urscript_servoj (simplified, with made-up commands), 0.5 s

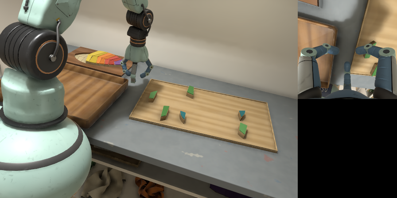R joints 13 27 117 7 27 86, 420 -93 78, 5 2 -100, -26 -96 -3, 45, tips 0 -30 132, 26 15 133, -26 15 133. Torso joints 278. Base. Camera -535 -459 600, 82 25 -51, 35 -93 10
servoj([0.2229, 0.4652, 2.0355, 0.1236, 0.4695, 1.5067])
rq_move(175)
set_thumb([0.000, -0.030, 0.132])
set_index([0.026, 0.015, 0.133])
set_middle([-0.026, 0.015, 0.133])
set_torso([0.278])
set_base([0.000, 0.000, 0.0000])

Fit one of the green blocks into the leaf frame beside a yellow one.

servoj([0.5102, 0.5005, 2.0271, 0.1485, 0.4944, 2.0737])
set_base([0.000, 0.000, -0.0001])
